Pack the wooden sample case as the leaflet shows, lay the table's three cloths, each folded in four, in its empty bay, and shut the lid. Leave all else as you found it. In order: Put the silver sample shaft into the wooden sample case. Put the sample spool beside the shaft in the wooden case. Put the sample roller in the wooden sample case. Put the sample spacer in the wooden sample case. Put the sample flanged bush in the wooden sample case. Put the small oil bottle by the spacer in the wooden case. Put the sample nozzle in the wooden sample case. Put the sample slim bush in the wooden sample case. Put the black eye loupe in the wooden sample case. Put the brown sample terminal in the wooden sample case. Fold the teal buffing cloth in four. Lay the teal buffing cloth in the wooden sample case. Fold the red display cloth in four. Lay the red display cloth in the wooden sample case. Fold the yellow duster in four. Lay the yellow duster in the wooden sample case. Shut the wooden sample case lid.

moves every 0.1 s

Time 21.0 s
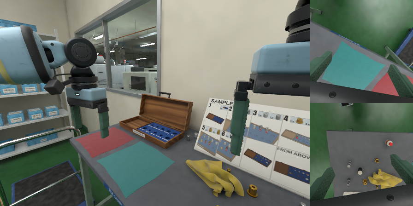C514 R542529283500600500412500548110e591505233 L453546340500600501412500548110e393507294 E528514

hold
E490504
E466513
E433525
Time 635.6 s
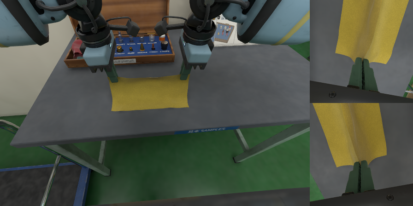C553 R524572328494600508495492600002e596527294 L469572327504600508504508400002e401520282 E496553

R499485510504499500500 L499485509504499500500
R499486512504499500500 L499486511505500500500
R499487514505500500500 L500487514505500500500
R499488516505500500500 L500489516505500500500
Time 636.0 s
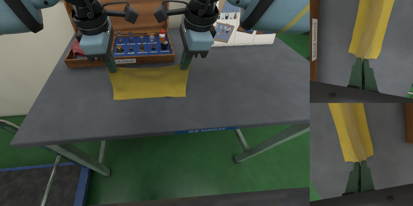C553 R524566333494599514494486599002e595524294 L469566332505599514505514401002e402518282 E496553

R499490518505500501500 L499490517505500501500
R499491519505500501500 L499490518506500501500
R499491519506500500500 L499490519506500500500
R499490518506500500500 L499490519505500500500
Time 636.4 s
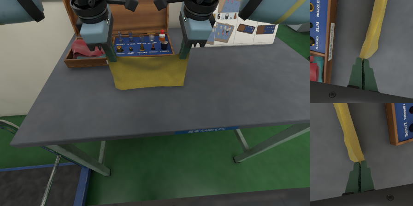C553 R523562341493598521494479598002e593522294 L468561339504598522505522402002e405516282 E496553

R499490518505500500500 L499490519505500500500
R499490519505500500500 L499491519506500501500
R499490519506500500500e495494500 L498491519506500501500
R499491518506500501500e495492500 L499490518505500500500
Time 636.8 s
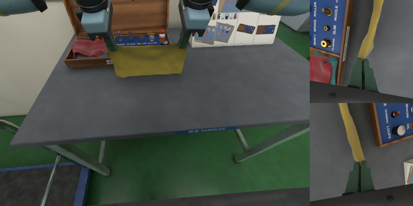C553 R523557349493596528494471596002e590520295 L468557347503596529505529404002e407515283 E496553

R499491518505500501500e494495501 L499490518505500500500
R499491518505500500500 L499491518505500500500
R499493515504500500500 L499493515504500500500
R499494512503500500500 L499494512504500500500
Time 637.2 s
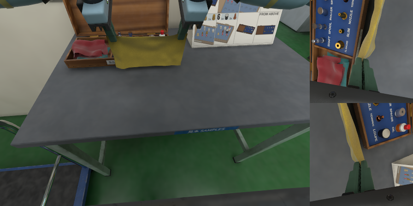C553 R522554356493594534495466594002e587519295 L468554354503594534505534406002e410515284 E496553

R499495508503500500500 L500495509
R500496506 L500497506502500500500
L500499503
hold
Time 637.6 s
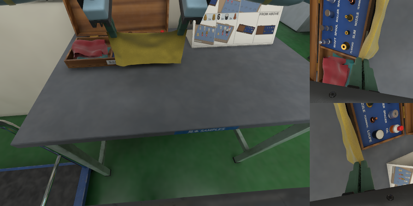C553 R522552360493593537494463593002e586519295 L468552357503593538505538407002e411514284 E496553

hold
hold
hold
hold
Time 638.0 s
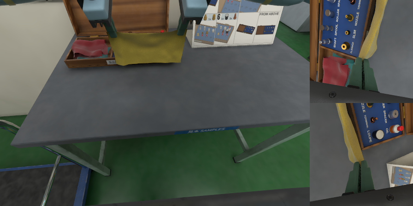C553 R522552359493593537494463593002e586519295 L467552357503593538505538407002e411514284 E496553

hold
hold
hold
hold
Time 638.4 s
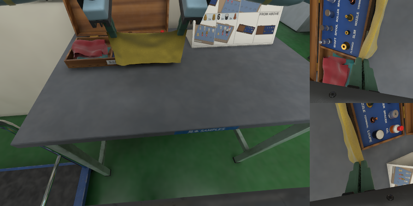C553 R522552359493593537494463593002e586519295 L467553357503593538505538407002e411514285 E496553

hold
R500502500501500500500 L500501500
R499504501 L500504500
R500507501501500501500 L500507501501500500500
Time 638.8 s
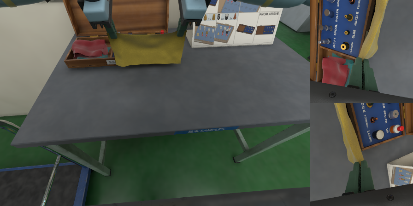C553 R522554360493592538494462592002e587519295 L467554357503593538505538407002e411515285 E496553

R500509501502500501500 L500509502502500500500
R500512502503500500500 L500512502503499500500
R499514502503500500500 L500514500503499501500
R499514499503500500500 L500514498503500501500
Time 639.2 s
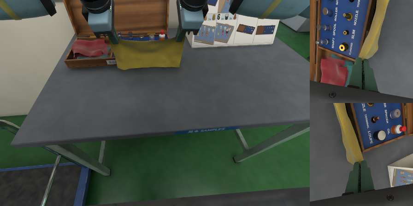C553 R522558360492591541495459591002e588522296 L467558358502591541505541409002e409517285 E496553

R500512495503500500500 L500512495503500500500
R501509490503500500500 L500510491503500500500
R501507487503500501500 L501508487503500500500e489498494
R501506486503500501500 L501506485502500500500
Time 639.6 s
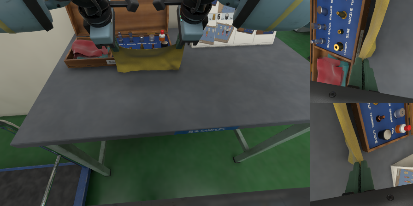C553 R522563356492589545495454589002e592523295 L468563353502589546505545411002e405517283 E496553

R501506485502500500500 L501505485502500500500
R501507485502500500500 L501507485502500500500
R501508485502500500500 L500508485503500500500
R501508485503500500500 L501508485
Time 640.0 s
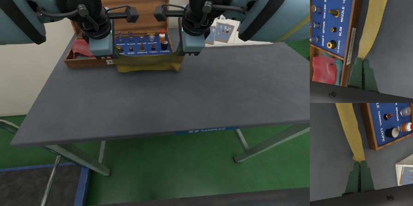C553 R522566349492587548495451587002e597525293 L468565347502587549505549413002e401517281 E496553

R501508486e509499496 L501508485502500500500
R501509486502500500500 L501509486502500500500
R500508486502500500500 L501510486502500500500
R501510487502500500500 L501510486502500500500
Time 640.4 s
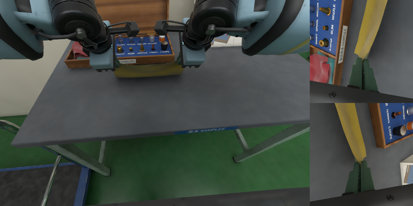C553 R523570343492586551495449586002e600526292 L468570341502586551505551414002e398519280 E496553

R501509487503500500500 L501509487502500500500
R501510487 L501510487502500501500
R501510487502500500500 L501510487502500501500
R501511488 L500511488
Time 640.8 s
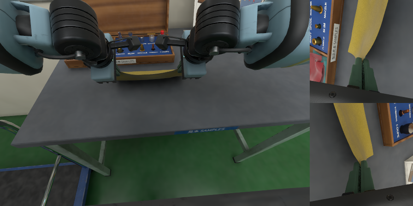C553 R523574338492584554495446584002e602528291 L469574335502584554504554416002e396520279 E496553

R500512488 L500512488501500500500
R500512489 L501512488
R501512489 L501512489
R501513489 L501512490
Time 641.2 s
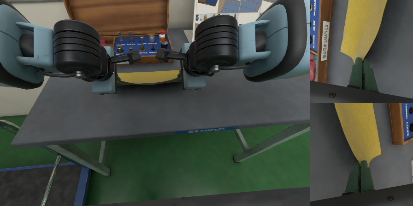C553 R524580333492584554495446584002e603530291 L469579331502584555505555416002e395522279 E496553

R500512490 L500512490
R500510492501500501500 L500511491e500501500
R501508493e502503499 L500509493
R501506495500500500500e502499499 L501505495
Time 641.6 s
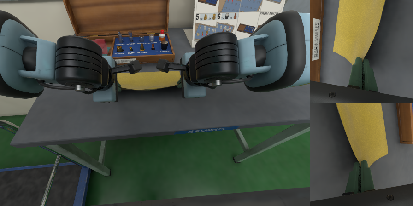C553 R524583329491583554496445583002e604532291 L469583327502584555505555416002e395523279 E496553

R500503497 L501503497
L500502498
R500502500 L500502499
R500500500
hold
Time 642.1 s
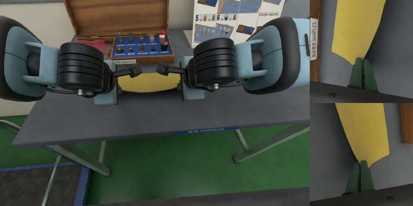C553 R524585329491584554495445584002e604533291 L469585327502584555505554416002e395524280 E496553

R500500500500500500520 L500500500500500500520
hold
hold
hold
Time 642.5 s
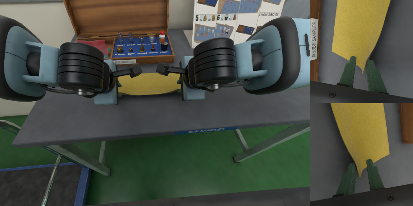C553 R524585329492584554495445584022e604533291 L469585327502584554505554416022e395524280 E496553

hold
hold
R500498499 L499495498
R501495497 L498490495
R502491495 L498484491
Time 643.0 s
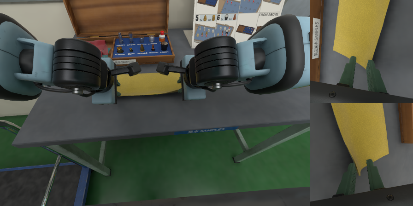C553 R524584328491584554495445584022e604532291 L469583326502584555505554416022e394523279 E496553

R503489494 L499482489499501501504
R504487493 L502483490496506503500
R507485492 L505488492493510505507
R510484492497500500500 L507490494492512506500
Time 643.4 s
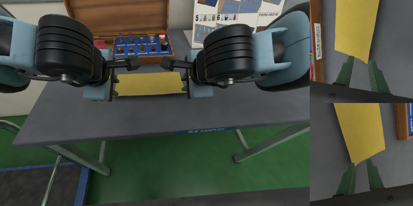C553 R526578325491584554495446584022e607530289 L470576321502587549493549413030e394519277 E496553

R513486492495500500500 L508491494491513507504
R515487493494499501500 L507491494491514507500
R517487494493499501500 L507491494491514507504
R517487494493500500500 L507491494491513507500
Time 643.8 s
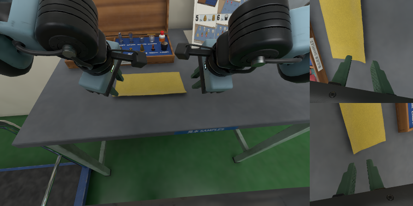C553 R533572322490588546495454588022e613527285 L473572318501593536471535411038e398516279 E496553

R517487494494500500500 L508491494491513507504
R517489493494500501500 L509492494492514506500
R518490494494500501500 L509494495493514505503
R519491495494500500500 L510497497494515504500
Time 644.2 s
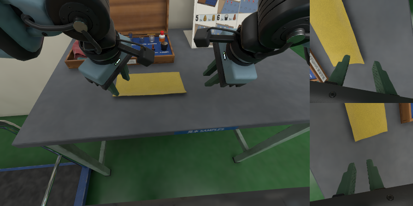C553 R540567319489592538495462592022e619526279 L477569316499597525450521416045e403514281 E496553

R520492495495499500500 L512500498495517502504
R521493495496500499500e513497486 L513501498496517502500
R522495496496500499500e513498485 L513501498496517502504e511501505
R521495496496500500500 L513501498496517502500e510499504
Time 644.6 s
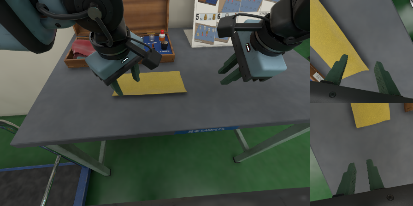C553 R549563317489594532495467594022e625525273 L482568315502598519429515431053e407514283 E496553

R521495497497500500500 L513500499496517502503
R522496496497500499500 L513502498496516502500
R522496496496500499500 L512501499496516502504
R522495496496500500500 L513501498496517501500
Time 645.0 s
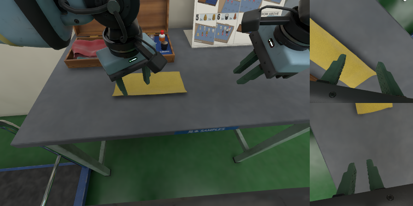C553 R558562315489596527495472596022e630526267 L488569314503599512414508449060e412515285 E496553

R522495497496500500500 L513501498496517501504
R522496496496500499500 L512501498496517502500
R521496496496500499500 L512500498496517502503
R521496496496501500500 L512500498497516502500
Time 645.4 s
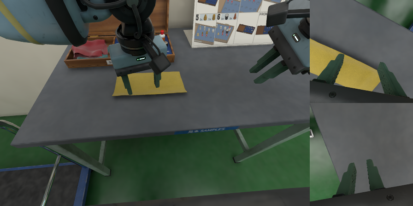C553 R567560313490597522494478597022e634528262 L493569313502600505404504473067e418517288 E496553

R520496497497501500500 L511501499497515502500
R518496497497500499500 L510501499497513501500
R514497497 L508501499497511501503
R510498498498500500500 L505500499498508501500
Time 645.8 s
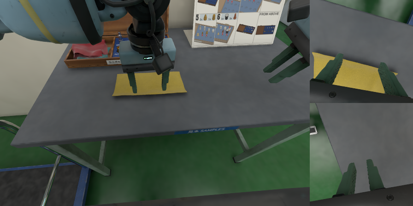C553 R574558312490598518494481598022e637529257 L497569313501600501400501491070e423519289 E496553

R507498499 L504500499499505501500
hold
L500500500500501500500
L500500500
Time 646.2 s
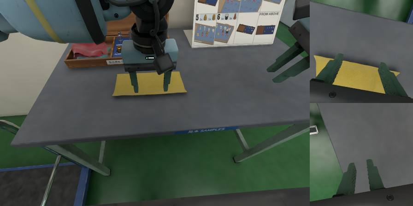C553 R576558312490598517495482598022e637529256 L498569313500600500400500494070e425519290 E496553

hold
B501500500
B509500500
B524500500
R500502503 B539500500
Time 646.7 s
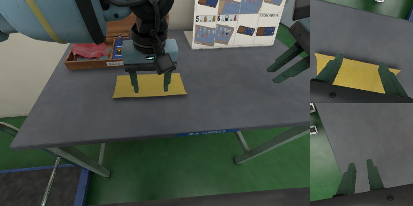C553 R576558312490598518495481598022e637529258 L498569313500600501400500494070e425519291 E496553

B549499500
B550499500
B542500499
B527500499
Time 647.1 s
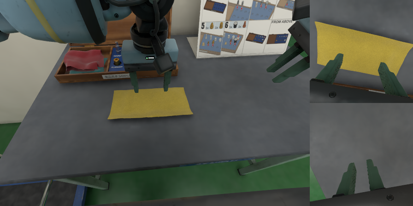C553 R576558312490598517495482598022e637529256 L498569313500600500400500494070e424519289 E496553

B511500500
hold
hold
hold
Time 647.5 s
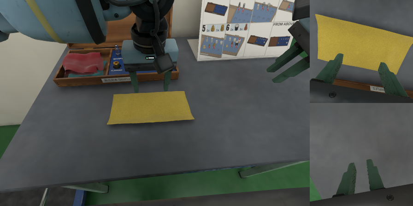C553 R576558312490598517495482598022e637529257 L498569313500600500400500494070e425519290 E496553

hold
hold
hold
hold
L500502500
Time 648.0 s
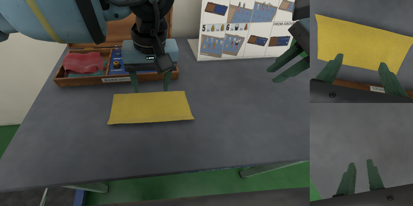C553 R576558312490598517495482598022e637529256 L498569313500600500400500494070e425519290 E496553

L500505500
L500509500
L500512499
L499516499
